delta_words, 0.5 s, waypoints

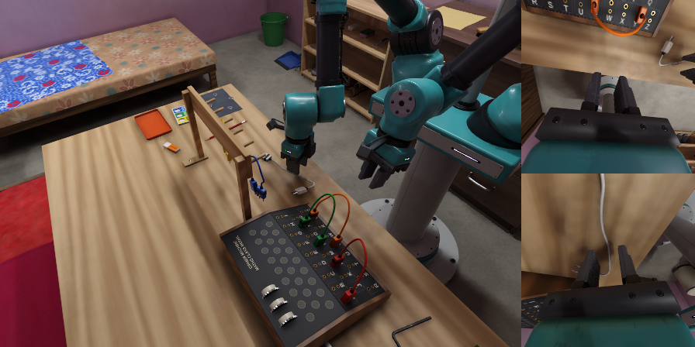R 73 646 676, 0 100 0, 58 0 82, 32. L 224 530 502, -26 95 -15, -49 0 87, 24. Camera 689, -4 71 71, 100 5 0

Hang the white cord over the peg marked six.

R right 1 down 31 tipaway 0
